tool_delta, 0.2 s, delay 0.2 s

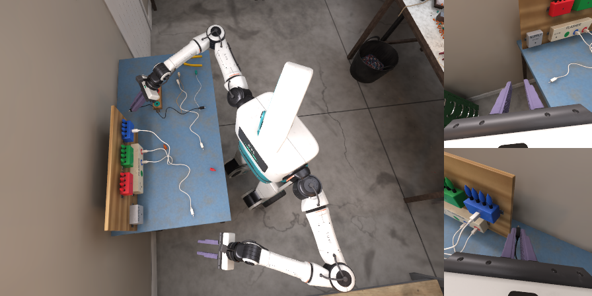R -462 999 595, -69 65 -33, -43 -1 90, 12. L -105 1055 -60, -77 64 4, 6 0 100, 34. Base. Camera 1949, -1 94 35, 100 2 0

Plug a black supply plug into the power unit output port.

R522429442514498488488 L500500500 B500500500
